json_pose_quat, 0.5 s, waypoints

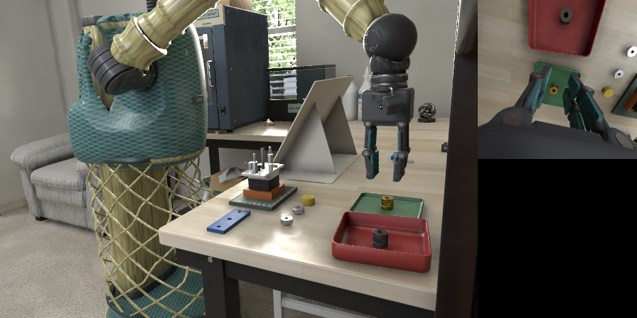R 830 -318 865, 1 -1 -100, -100 9 -1, 34. Camera 901 -1020 1054, -47 85 -23, 88 47 -6
{"arm": {"position": [0.830, -0.318, 0.865], "rotation": [0.000, -0.675, 0.738, -0.004], "gripper": 0.034}}

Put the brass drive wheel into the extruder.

{"arm": {"position": [0.827, -0.269, 0.837], "rotation": [-0.002, -0.678, 0.735, -0.002]}}
